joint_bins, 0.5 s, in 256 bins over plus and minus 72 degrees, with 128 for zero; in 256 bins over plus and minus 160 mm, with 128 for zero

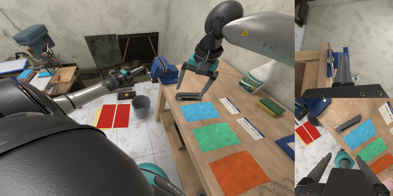R joints 93 11 -86 88 -87 95 -103, 397 50 970, 0 0 -100, 0 -100 0, 80. L joints -9 54 -6 92 21 14 -59, 501 364 902, 98 -21 -1, 1 0 100, 0. Torso joints 215. Camera 74 42 1260, 53 35 -77, 55 -84 0

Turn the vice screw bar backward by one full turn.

128 128 128 128 128 128 128 255 161 123 102 102 122 133 135 0 128
